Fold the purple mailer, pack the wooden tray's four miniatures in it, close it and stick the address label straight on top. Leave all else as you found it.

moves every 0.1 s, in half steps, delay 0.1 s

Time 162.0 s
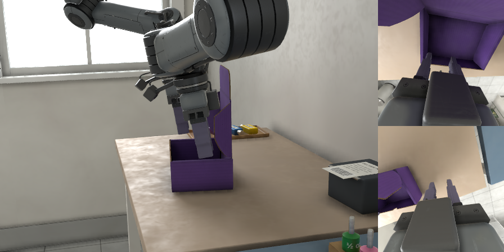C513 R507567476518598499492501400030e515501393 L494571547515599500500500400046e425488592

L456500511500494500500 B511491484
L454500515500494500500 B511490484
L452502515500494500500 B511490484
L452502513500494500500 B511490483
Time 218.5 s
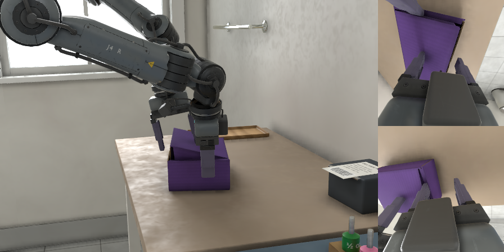C513 R508582500502597526499526403063e433496445 L491577531516599500401516501085e436473583

R495508495 L490522499499500512500
R495486491 L492522499499500508500
R496458485 L494510499
R500440482 L494458499500500504500
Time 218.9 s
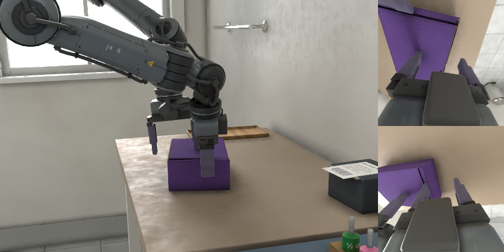C513 R507581500502597525499525403063e432496444 L489581531507600500400507501094e438474578

R500442482 L498412500
R501464490 L504430504
R500490496 L502476502
hold
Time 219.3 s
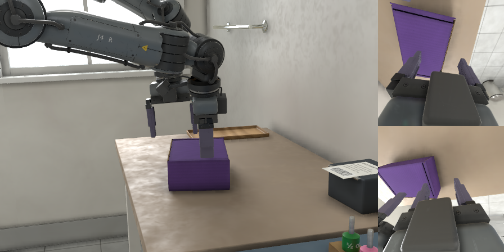C513 R507570496502597524499524403063e428496442 L489569531506600499400506501094e438470583

hold
hold
hold
R544506487513526489467e500500498
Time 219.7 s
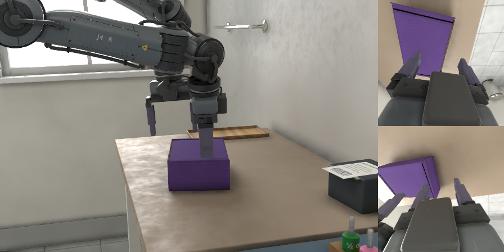C513 R507570496502597524499524403063e428496442 L489568531506600500400506501094e439470583

R589514476529552479500e507502491
R604514470533562478500e513502495 L500500498
R606512470533564478500e517502494
R606512470533564476500e520500502
